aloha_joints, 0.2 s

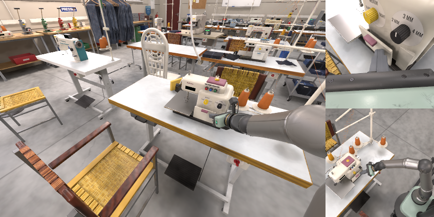R joints -11 16 3 116 100 31 56, 583 250 855, 55 67 -50, 77 -63 0, 0. Torso joints 279. Base. Camera 6 196 1304, 67 42 -61, 53 -85 0
[-0.184, 0.284, 0.058, 2.033, 1.751, 0.550, 0.984, 0.00, 0.279, 0.000, 0.000, 0.000]

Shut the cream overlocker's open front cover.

[-0.182, 0.292, 0.057, 2.020, 1.751, 0.549, 0.985, 0.00, 0.279, 0.000, 0.000, 0.000]
